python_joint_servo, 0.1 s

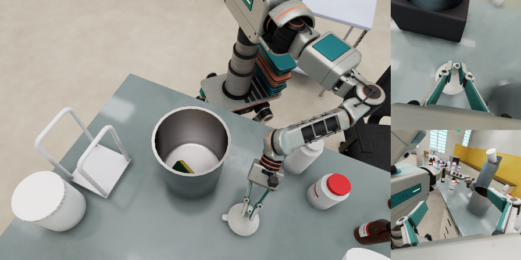R joints 67 27 -17 110 -82 94 -71, 378 -71 491, -30 94 -15, 84 33 42, 144. L joints 97 108 -99 106 -148 67 37, 438 821 120, 50 51 -70, 71 -70 0, 17. Torso joints 316. Camera 681 937 999, -18 -47 -86, -94 34 1
right.servo_j([1.175, 0.467, -0.302, 1.928, -1.430, 1.648, -1.237])
right.gripper.move(0.144)
left.servo_j([1.696, 1.878, -1.737, 1.844, -2.577, 1.168, 0.652])
left.gripper.move(0.017)
torso.move(0.316)

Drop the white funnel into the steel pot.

right.servo_j([1.174, 0.467, -0.302, 1.928, -1.430, 1.648, -1.238])
left.servo_j([1.716, 1.876, -1.576, 1.834, -2.503, 1.313, 0.444])
left.gripper.move(0.014)
